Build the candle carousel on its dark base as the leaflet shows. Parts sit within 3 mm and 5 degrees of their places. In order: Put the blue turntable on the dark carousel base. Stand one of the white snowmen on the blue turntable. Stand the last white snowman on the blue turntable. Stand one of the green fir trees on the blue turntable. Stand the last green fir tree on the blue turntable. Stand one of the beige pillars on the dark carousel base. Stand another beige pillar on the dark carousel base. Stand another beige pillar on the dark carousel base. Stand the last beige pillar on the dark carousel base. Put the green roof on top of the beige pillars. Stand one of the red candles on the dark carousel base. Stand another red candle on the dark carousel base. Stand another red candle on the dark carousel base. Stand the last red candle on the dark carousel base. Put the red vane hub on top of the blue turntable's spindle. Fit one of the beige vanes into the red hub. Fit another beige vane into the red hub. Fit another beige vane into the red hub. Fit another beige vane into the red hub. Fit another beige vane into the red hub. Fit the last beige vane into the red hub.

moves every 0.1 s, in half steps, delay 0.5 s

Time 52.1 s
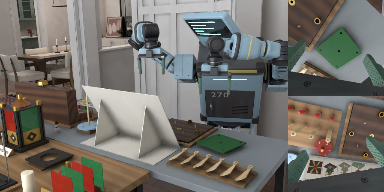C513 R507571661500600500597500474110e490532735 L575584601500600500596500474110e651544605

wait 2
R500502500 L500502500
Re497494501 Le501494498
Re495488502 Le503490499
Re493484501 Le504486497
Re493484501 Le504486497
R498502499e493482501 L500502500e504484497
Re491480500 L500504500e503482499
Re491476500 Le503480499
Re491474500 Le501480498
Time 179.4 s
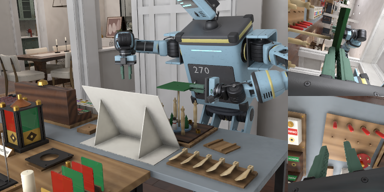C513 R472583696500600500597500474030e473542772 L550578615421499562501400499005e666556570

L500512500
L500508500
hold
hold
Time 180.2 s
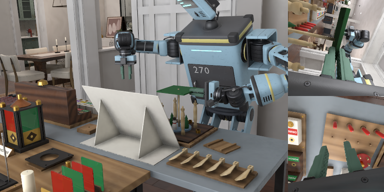C513 R472583696500600500597500474030e473542772 L550583615421500562500400500005e665558570

L500544500
L500540500
L500530500
L500516500
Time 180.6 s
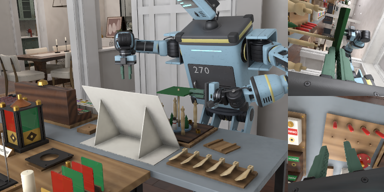C513 R472583696500600500597500474030e473542772 L550585615421500562500400500005e665560570

hold
hold
hold
hold
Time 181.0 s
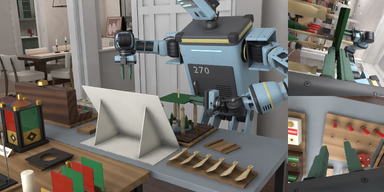C513 R472583696500600500597500474030e473542772 L550593615421499562501400499005e664564571

L500504500
L500508500
L500510500e496500498
L500510500
L500510500
L500508500
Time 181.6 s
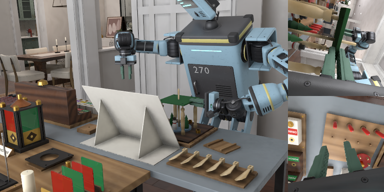C513 R472583696500600500597500474030e473542772 L550594615421499562501400499005e664565571

hold
hold
hold
L500506500
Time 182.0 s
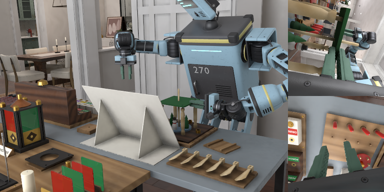C513 R472583696500600500597500474030e473543772 L550597615421499562501400499005e663566571

L500512500
L500510500
hold
L500502500
hold
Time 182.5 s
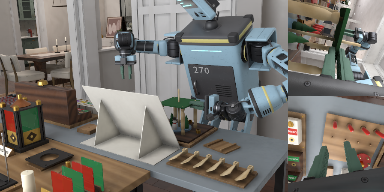C513 R472583696500600500597500474030e473543772 L550598615421499562501400499005e663566571

L500502500498500499514
hold
hold
hold
hold
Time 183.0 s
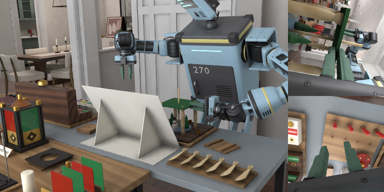C513 R472583696500600500597500474030e473542772 L550599615421499562501400499005e662567571

hold
R511506492500500500504 L512500490
R522514482500498500500 L526500479
R541528467502496501500 L544500466497500501500
